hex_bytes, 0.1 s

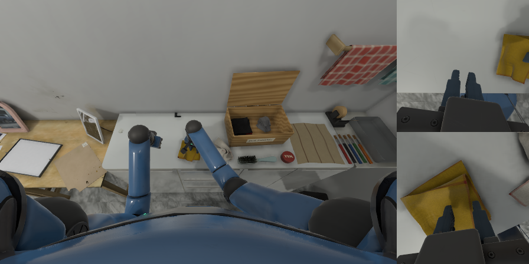R -22 803 383, 0 100 -1, 91 0 -40, 33. L -217 692 357, 0 95 31, 98 6 -17, 14. Base. Head 0 58. Camera 832, 0 85 53, 100 0 0

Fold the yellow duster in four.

800800812800800800A68800800800800800800DB2800800800800800
